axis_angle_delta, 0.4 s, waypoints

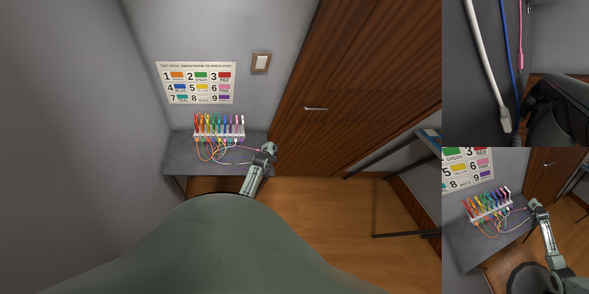R 613 -334 774, 12 -76 -64, 99 10 7, 7, tips 22 38 129, 24 75 131, 8 52 89, -14 48 79. Base. Camera 102 2 1573, 58 1 -82, 2 -100 0

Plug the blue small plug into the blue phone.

position: 0.0 0.0 -0.1; rotation: -0.80 -0.36 0.48 0.1; gripper: 0.1; thumb: 0.0 0.5 0.0; index: 0.1 -0.5 0.0; middle: 0.0 0.1 0.0; ring: 0.0 0.0 0.0
base: 0.0 0.0 0.0
